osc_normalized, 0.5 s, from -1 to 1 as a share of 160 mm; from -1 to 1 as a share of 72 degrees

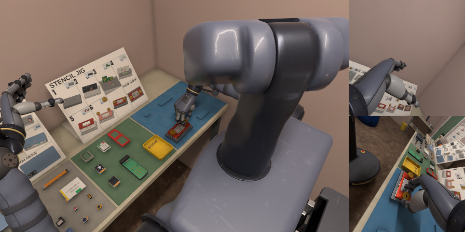R 448 -394 44, 0 0 -100, 9 100 0, 17, tips 14 32 123, 24 64 125, 6 64 124, -10 40 63, -21 39 56. L 587 74 440, 18 -98 -9, -95 -15 -29, 96, tips 15 12 123, 21 -106 124, 4 -106 125, -13 -107 122, -28 -104 102. Base. Camera -1 224 824, 46 -55 -70, -77 -64 0

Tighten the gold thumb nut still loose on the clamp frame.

[0.001, 0.009, 0.005, 0.002, 0.001, -0.810, 0.95, 0.004, -0.014, 0.006, -0.001, 0.005, 0.003, 0.006, 0.011, 0.005, 0.001, -0.001, -0.027, -0.004, 0.005, -0.018, 0.000, 0.000, 0.000, 0.000, 0.000, 0.000, -1.00, 0.000, 0.000, 0.000, 0.000, 0.000, 0.000, 0.000, 0.000, 0.000, 0.000, 0.000, 0.000, 0.000, 0.000, 0.000, 0.000, 0.000, 0.000]
